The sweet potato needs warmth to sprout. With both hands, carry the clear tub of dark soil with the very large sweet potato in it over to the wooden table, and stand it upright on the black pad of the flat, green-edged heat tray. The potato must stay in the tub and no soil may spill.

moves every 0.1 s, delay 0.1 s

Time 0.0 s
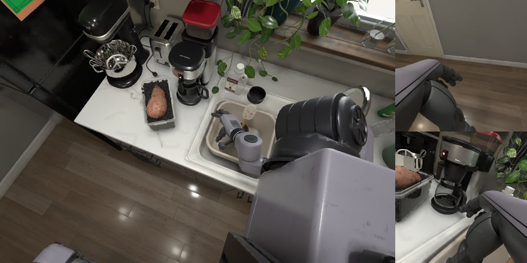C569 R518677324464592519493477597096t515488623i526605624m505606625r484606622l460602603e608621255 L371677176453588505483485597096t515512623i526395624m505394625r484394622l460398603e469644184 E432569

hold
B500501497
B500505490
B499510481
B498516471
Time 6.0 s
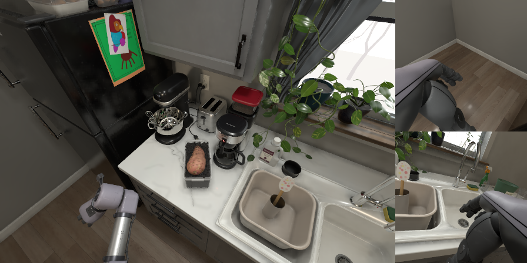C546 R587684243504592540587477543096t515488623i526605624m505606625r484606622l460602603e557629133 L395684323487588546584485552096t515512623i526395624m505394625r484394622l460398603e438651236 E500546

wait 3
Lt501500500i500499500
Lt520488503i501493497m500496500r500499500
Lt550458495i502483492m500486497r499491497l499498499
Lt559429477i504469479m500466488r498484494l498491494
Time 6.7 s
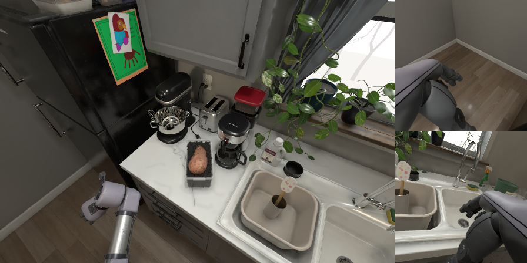C546 R587684242504592540588477542096t515488623i526605624m505606625r484606622l460602603e556629133 L396684324488588546584485552096t520510624i526394624m505393625r484393622l460398603e438651236 E500546

Lt534412458i503470478m500466485r497470483l497485488
Lt494422456m500472482l496484486
Lr498485488
Li500496496m500492492r499493493
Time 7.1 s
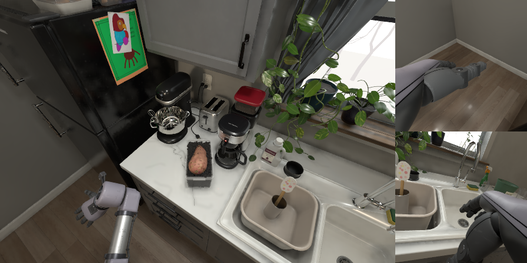C546 R587684242504592540588477542096t515488623i526605624m505606625r484606622l460602603e556629133 L396684324488588546584485552037t571409580i530361602m505353608r481363606l457383591e438651236 E500546

Lt491493497i500497496m500496496r499494493l499498497
Rt501500500i500501500 Lt495497499i500497496r499495494l499498497
Rt520512503i501507497m500504500r500501500 Li500497496m500499499
Rt550542495i502517492m500514497r499509497l499502499 Li500499499r500499499l499498497
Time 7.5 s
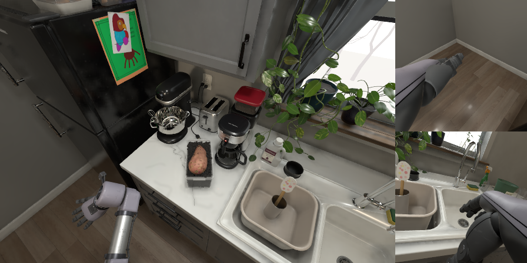C546 R587684242504592540588477542096t516488623i526606624m505606625r484606622l460602603e556629133 L396684324488588546584485552029t557397575i530357598m505347602r480356598l456380588e438651236 E500546

Rt559571477i504531479m500534488r498516494l498509494
Rt534589458i503530478m500534485r497530483l497515488
Rt494578456m500528482l496516486
Rr498515488
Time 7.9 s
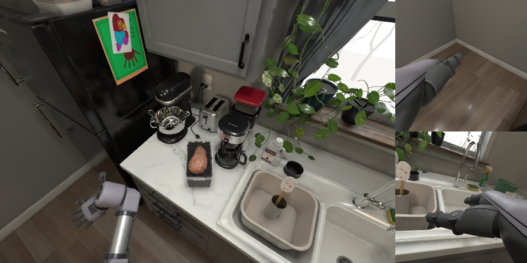C546 R587684242504592540588477542054t580570594i529635606m505642613r481631611l458613596e556629133 L396684324488588546584485552029t556396575i530357597m505347602r480356598l456380589e438651236 E500546

Ri500504496m500509491r499508492
Rt490507497i500500499r499507493l499502497
R499499502500500501500i500500499l499502497 L501499501
R495497510500500504500i500502497 L506497502502502497500
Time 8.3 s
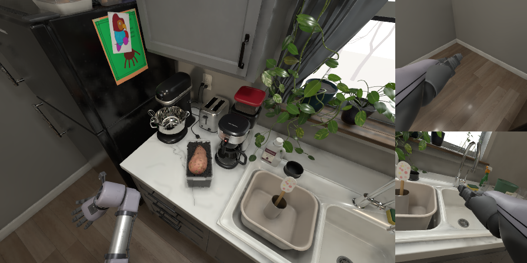C546 R587684242504592540588477542030t559602575i530641601m505653602r480643600l456620588e556629133 L396684324488588546584485552029t556396575i530357597m505347602r480356598l456380589e438651236 E500546

R490494519501499508500i500504496l499502497 L513493505504505494500
R485490528501498512500t501500500r500500499 L518490507506508492500
R482488535501498515500i500501499 L523488509508509490500
R479487540501497517500 L525488510509510489500
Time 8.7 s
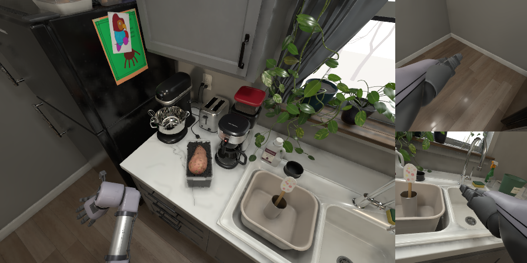C546 R581681252490591541590490543030t557604574i530644597m505654602r480644598l456620589e549638143 L402681326500585552586474543029t556396575i530357597m505347602r480356598l456380589e440652234 E500546

R478487541501497518500 L525488510509511489500
R478487541501497518500t498501500 L526488509509511488500
R478488541502498518500r500500501 L526488511509511488500
R479488541502498518500 L527489511509511488500
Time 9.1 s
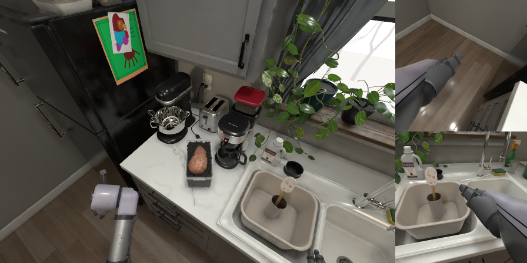C546 R572676267468585542588510547030t557604574i530643597m505654602r480645597l456620589e548648156 L413676330520577561586457527029t556396575i530357597m505347602r480356598l456380589e441653232 E500546

R479489541501497518500t501500500 L526490510509511488500
R478489542501497518500 L526490510509511488500
R478490541501498518500r500500499 L526490511509511488500
R479491541501498518500t499500500 L526491511509511488500
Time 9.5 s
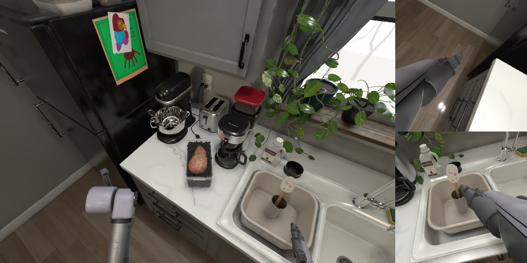C546 R562670286445572542580532550030t557604574i530643597m505654602r480645598l456620589e552656176 L426671335543563565579440506029t556396575i530357597m505347602r480356598l456380589e442653230 E500546

R479492541502497518500t499500500r500500499 L526492511510511488500
R478493541502498518500t499500500 L526493511509511488500
R478493541501498518500 L526493511509511488500
R478493542502498518500 L526493512509511488500
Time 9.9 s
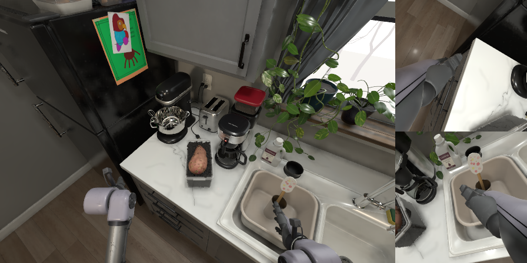C546 R550666306424550541565553554030t556604574i530643597m505654602r480645597l456620589e556659198 L440666341565542563565426482029t556396575i530357597m505347602r480356598l456380589e441654229 E500546

R478494542502498518500 L527495512509511488500
R478496540501498518500 L527495512509511488500
R477496542501498519500 L527495512509511487500
R477496542502498518500 L527495513509511488500
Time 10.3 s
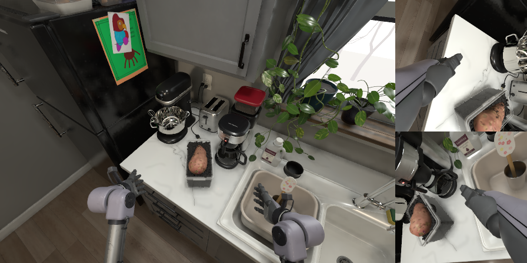C546 R540662324412527538546567558030t556604574i530643597m505654602r480645597l456620588e557657214 L453662346581520555546419463029t556396575i530357597m505347602r480356598l456380589e440653230 E500546

R477496541502499518500 L526496513509511488500
R479498539501499517500 L526497512509510489500
R480499537501499516500 L524498511508509490500
R483499532501499513500 L520498510507508491500
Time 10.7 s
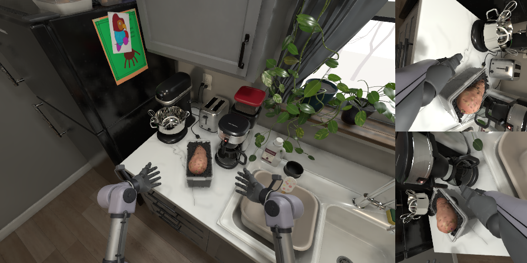C546 R529659342406501535524575561030t556604574i530643597m505654602r480645597l456620588e555653229 L465659350590499543525420446029t556396575i530357597m505347602r480356598l456380589e440651235 E500546

R485500526501499511500 L516499508505507492500
R488501519500500508500 L513499506504505495500
R493501513500501505500 L508500504503503497500
R497501506 L504501502
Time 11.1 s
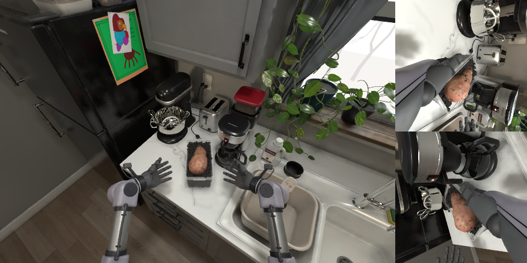C546 R523658352407486534511577562030t556604574i530643597m505654602r480645597l456620588e554650237 L472658353593486534511422438029t556396575i530357597m505347602r480356598l456380589e440650238 E500546

R499501502500500501500
hold
hold
hold
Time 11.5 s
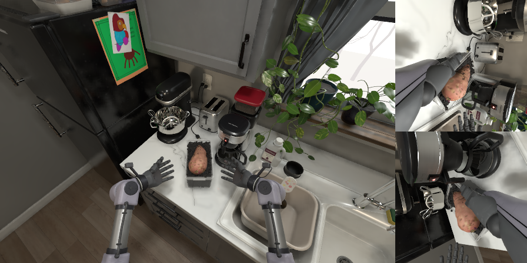C546 R523658353407484534510577563030t556604574i530643597m505654602r480645597l456620588e554649238 L473658353593485533510423437029t556396575i530357597m505347602r480356598l456380589e440650239 E500546

hold
hold
hold
hold
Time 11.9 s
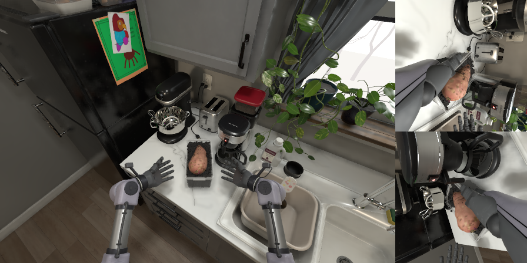C546 R523658353407484534510577563030t556604574i530643597m505654602r480645597l456620588e554649238 L473658353593485533510423438029t556396575i530357597m505347602r480356598l456380589e440650239 E500546

hold
hold
hold
hold
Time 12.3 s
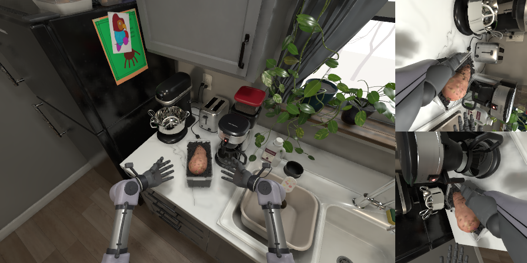C546 R523658353407484534510577563030t556604574i530643597m505654602r480645597l456620588e554649238 L473658353593485533510423438029t556396575i530357597m505347602r480356598l456380589e440650238 E500546

hold
hold
hold
Rl500502497
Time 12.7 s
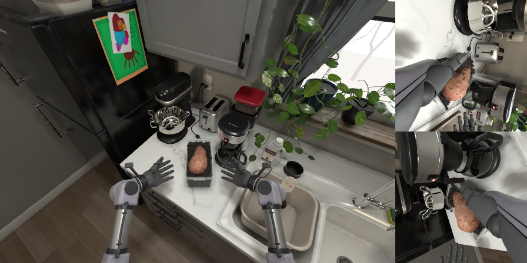C546 R523658353407484534510577563030t556604574i530643597m505654602r480645597l456621588e554649238 L473658353593485533510423438029t556396575i530357597m505347602r480356598l456380589e440650239 E500546

hold
hold
hold
hold
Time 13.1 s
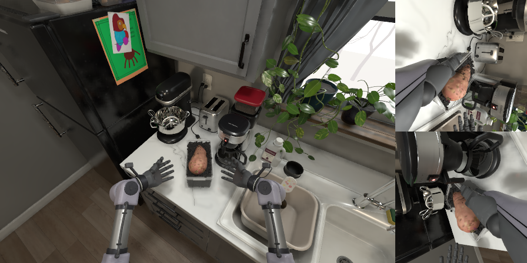C546 R523658353407484534510577563030t556604574i530643597m505654602r480645597l456620588e554649238 L473658353593485533510423438029t556396575i530357597m505347602r480356598l456380589e440650239 E500546

hold
hold
hold
hold
R500501500
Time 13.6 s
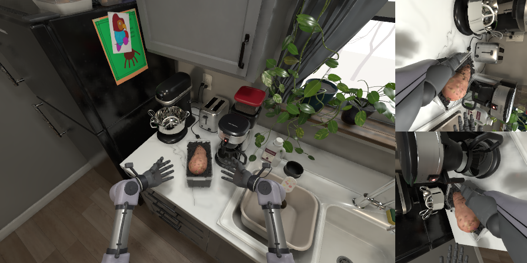C546 R523658353407484534510577563030t556604574i530643597m505654602r480645597l456620588e554649238 L473658353593485533510423438029t556396575i530357597m505347602r480356598l456380589e440650239 E500546

R498505504 L504505503
R496511508 L508511508
R494515512 L513516512
R492519513 L515519514
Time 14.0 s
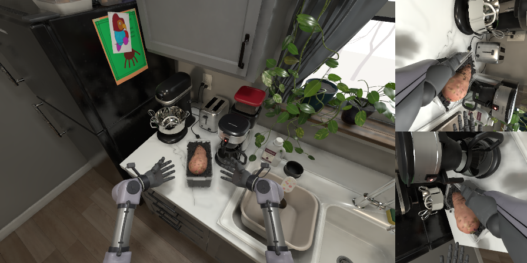C546 R522661355407484534510577563030t556604574i530643597m505654602r480645597l456620588e553648241 L475661356593485533510423438029t556396575i530357597m505347602r480356598l456380589e442648241 E500546

R492521514 L516520515
R491520515 L515520515
R490517515 L514518514
R489514513 L513514513499500500500
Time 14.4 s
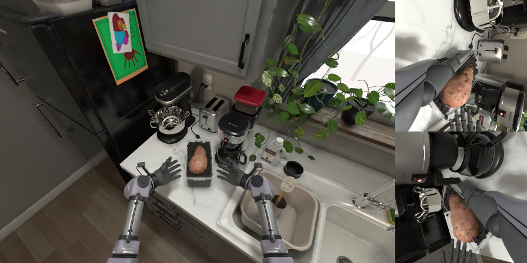C546 R518670362407484533509577563030t556604574i530643597m505654602r480645597l456620588e552643249 L482670362593485533509423437029t556396575i530357597m505347602r480356598l456380589e446643249 E500546

R485508508 L515508508
R481503503 L519503503
R479501500 L521501499l500498498
R477500498r500499502 L524500498l500499498
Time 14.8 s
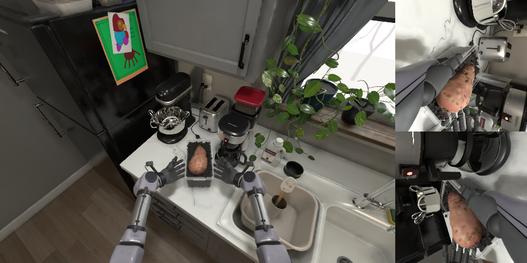C546 R513673365407486534511577563030t556604574i530643597m505654602r480646596l456622585e548640252 L487673365593487533511423438029t556396575i530357597m505347602r480355596l456378586e449640252 E500546

R479500494r500499502 L521500494l500500499
R483500488m500499501r500498503 L517500488r500502503l500501501
R485500480m500498503r500496505 L515500480500502492500l501502502
R487500472m500496504r501494507 L513500471
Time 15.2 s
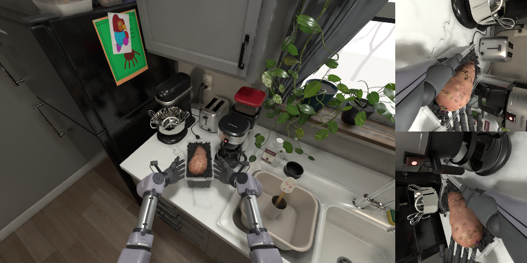C546 R510673364407491535517576563031t556604574i530643597m505656599r479649592l455625581e545642249 L490673364594492534516424437031t556396575i530357597m505344598r479351592l455375581e452642250 E500546

R488499468l501497503 L512499468m500503504r501506507
R488498470m500494507l501496504 L512498470m500506508r501507509l501503504
R488497475m500496505r501491511l501496504 L512497475l501504504
R489497481l501496504 L510497481m500506508l501504504
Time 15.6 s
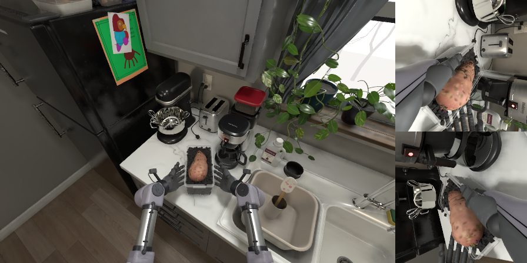C546 R510672352407492535517576563031t556604574i530643597m505656598r479649591l455626581e542650236 L490672352594492534516424437032t556396575i530357597m505342597r479351592l455374581e455649236 E500546

R496498490m500495506r501490512l501496503 L503498490m500507508r501507509l501504503
R505500497m500495507r501491511 L495500497r501508510l501503503
R512501500m500494507r501490511l501498501 L488502500m500507508r501508509l501502501
R515501503m500495506r501490511l501497502 L485502503m500507508r501507508l500502501
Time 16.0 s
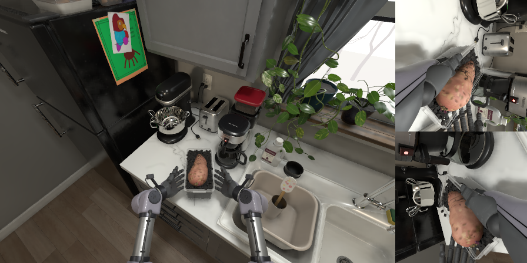C546 R511673349407489534514576563030t556604574i530643597m505654601r480647595l455623583e544651234 L488673349594489533513423437030t556396575i530357597m505345600r480353595l455376583e453651235 E500546

R512501514l500500501 L488501514r501506506l500502502
R506500525m500502498r500498502 L494500525m500498498r500501500l500500502
R503499531m500503496r499505495 L497499531m500495495r500496496
R502500529m500503496r499506493l500500501 L498500529r499495494l500500501
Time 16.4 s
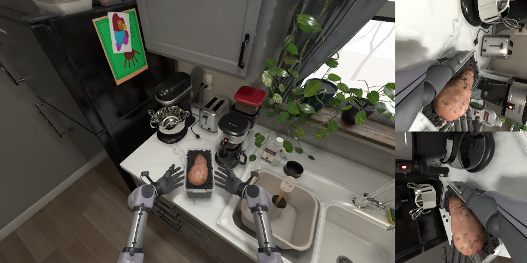C546 R516673355407485534510577563028t556604574i530643597m505650606r481638605l456622584e550648241 L484673355593485533509423437027t556396575i530357597m505351607r481361603l456378585e447648241 E500546

R498500521r499505494 L501500521m500498497
R494500512m500501499r500503497 L507500511m500499498
R486502504 L515501504m500500499r500499499
R478500501 L522500502
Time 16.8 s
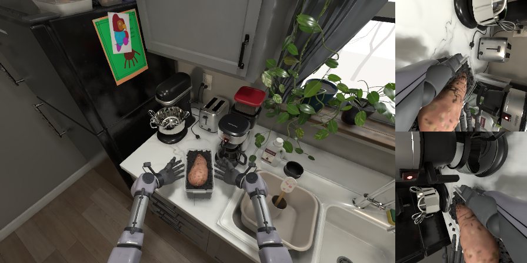C546 R514673364407484534510577563030t556604574i530643597m505653602r480645597l456622585e549640252 L486673364593485533509422437030t556396575i530357597m505347602r480356598l456378586e448640253 E500546

R474500500 L525500500r500501501l500499499
R470500499 L529500499m500500501r500502503l500502502
R473500498r501495506 L527500498m500501502r501504506l501504505
R478500497500498508500r501493508l501497505 Lm500503504r501507509l502506508
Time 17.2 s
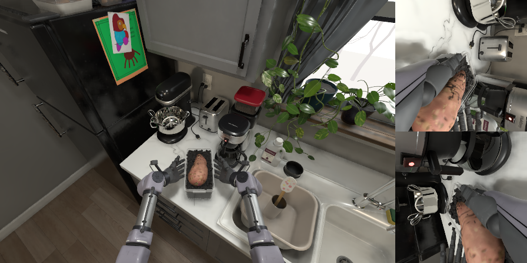C546 R510673365407491536517577562031t556604574i530643597m505656598r479650591l455626579e545640251 L491673366593491535516423438031t556396575i530357597m505343598r479350590l455373579e452640252 E500546

Rr501492510l501495506 Lm500506508r501506509l502508510
Rr501493508l501495507 Lm500507508r501507509l502509511
Rm500495506r501492510l502493510 Lm500507508
Rm500495507r501491511l502490513 Lm500508509r501509511l502510512
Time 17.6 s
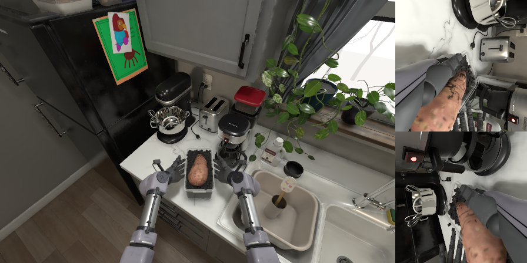C546 R508673366407494537520576561032t556604574i530643597m505658596r479651589l454628577e543641251 L492673366593494536519423438032t556396575i530357597m505342597r479350590l455373578e454640252 E500546

Rm500494507r501490513l503489514 Ll502510513
Rm500493508r501489513l503488515 Lr501509511l503511514
Rm500492510r501489514l503487515 Lr501510512l503512514
Rm500493508r501488514l503487515 Lm500507508r501511513l503513515
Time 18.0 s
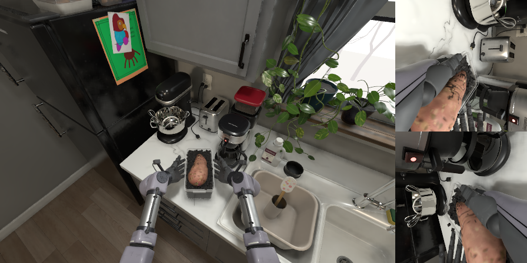C546 R509674365407494537520576562031t556604574i530643597m505657598r479650590l455627578e543641251 L491673366593494536519423438031t556396575i530357597m505344598r479350591l455373579e454640252 E500546

R481499497m500493509r501488514l503486516 Lm500507508r501512513l503512514
R480498497m500491510r502487515l503486516 Lm500507508r501513514l503512514
R480496497m500491510r502486515l503485516 L519496496m500507509r502513514l503513514
R479493497r502485516l504484516 L520493497m500507509l503514515
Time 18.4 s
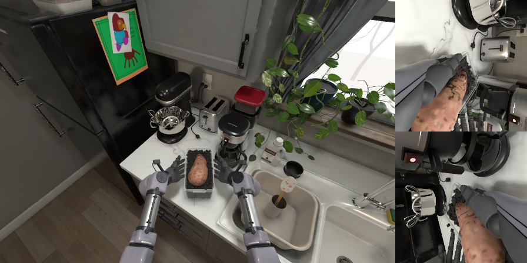C546 R509674365407495537520576562031t556604574i530643597m505655600r479649592l455626581e543641251 L491674366593495535519424438030t556396575i530357597m505345599r479351592l455374580e454640252 E500546

R479487497m500491510r502484516 L520488497m500509510r502514515l503515515
R479479498r502484516l504484515 L520480497m500507509r502514515
R478470500m500490510r502483517 L521471499m500508509r502515516
R478460504m500491510r502482517 L522460504m500509510r502516517
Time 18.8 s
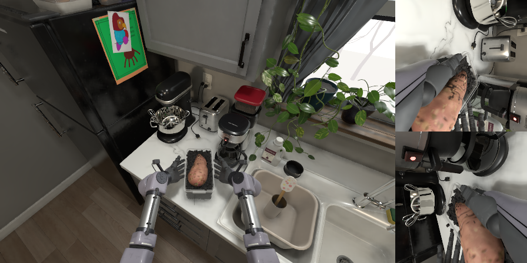C546 R509672364407496536520577561030t556604574i530643597m505655600r480648593l455625582e542642249 L491672364594496535519423439031t556396575i530357597m505343598r479351592l455374580e454641250 E500546

R478455506m500490510r502482518l504483516 L522455506r502518518l504516516
R478456505r502481518 L522457504m500511512r502519519l504517517
R478459503r502480519l504482517 L521460503m500512512r502519519
R478463503m500490510r502479519 L521463503m500512513r502520519l504518517
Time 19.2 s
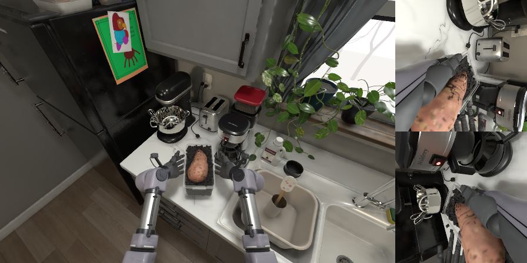C546 R509660364407496537521577560030t556604574i530643597m505654601r480648594l455625582e540642248 L491660364593496535520423439031t556396575i530357597m505345600r479352593l455375580e456641249 E500546

R479468504r502479520l504481517 L521468504m500512512r502521520l504518518
R479473504r502478520l505480518 L522474504m500512512r502522520l504519518
L522481503r502522520l504519518
R478484504r503477521l505479518 Lm500511511r503523520l505521519
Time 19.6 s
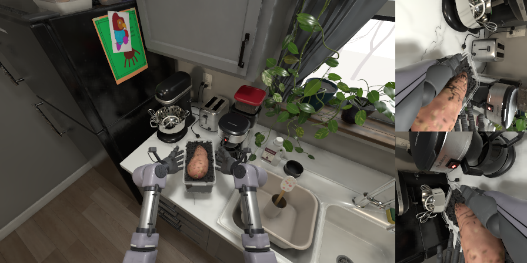C546 R509654364407496537521577560030t556604574i530643597m505653602r480647594l455624582e540642249 L491653364593496535520423439029t556396575i530357597m505347602r480353594l455375582e457641249 E500546

Rr503476521 Lr503523520l505521519
Rl505478518 Lr503524521l505522519
Rm500491510r503475521l505478518 Lm500510510l505522518
Rl505478518 Lm500509509
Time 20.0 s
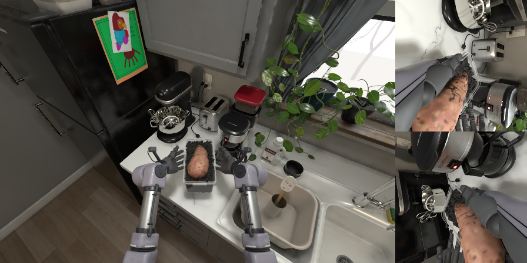C546 R509653364407497537521577561029t556604574i530643597m505653602r480647595l455624583e540642249 L491653364594497535520423439029t556396575i530357597m505348603r480354596l456377584e457641249 E500546

Rr503475521l505478518
Rm500492508r503475521l505478518 Lm500508508r503523520l505522517
B498500500
Rr503475521 Lm500507507r503524520 B497500500
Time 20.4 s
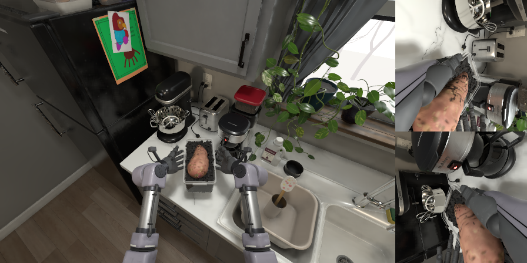C546 R509653364407497537522576561029t556604574i530643597m505652603r480646596l456623584e540642249 L490653364594497535521423439029t556396575i530357597m505348604r480355597l456378585e457641249 E500546

Lr502522519 B497500500
Rr503474521 Lm500506506r503523519 B496500500
Rm500494506l505479517 B495500500
Lm500505506 B495500500
